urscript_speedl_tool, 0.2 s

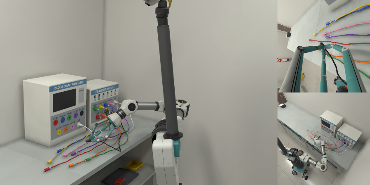R -230 665 1591, -71 60 -37, 52 80 29, 4, tips 0 -7 198, 8 5 199, -8 4 199. Base. Camera 1660, 1 23 97, 100 -6 0

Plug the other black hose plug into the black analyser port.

speedl(in_tool([0.157, 0.006, -0.071, 0.00, 0.58, 0.39]), a=5)
rq_move(255)
set_thumb([0.000, 0.000, 0.000])
set_index([0.000, 0.000, 0.000])
set_middle([0.000, 0.000, 0.000])
set_base([0.000, 0.000, 0.00])
